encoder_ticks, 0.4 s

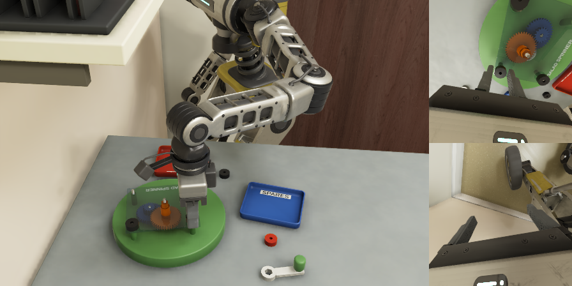R joints -42 9 -1 83 9 -41 0, 42 -272 459, 0 0 -100, 0 100 0, 110. L joints 62 77 -55 73 -98 96 154, 412 558 918, 0 0 -100, -34 -94 0, 31. Torso joints 376. Base. Camera 660 1136 1532, -37 -73 -58, -89 45 0
1570,2154,2032,2993,2153,1582,2051,110,2753,2925,1425,2882,933,3135,3805,31,376,0,0,2048

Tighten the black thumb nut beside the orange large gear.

1570,2154,2032,2993,2153,1582,2051,110,2753,2925,1425,2883,933,3135,3754,0,376,0,0,2048
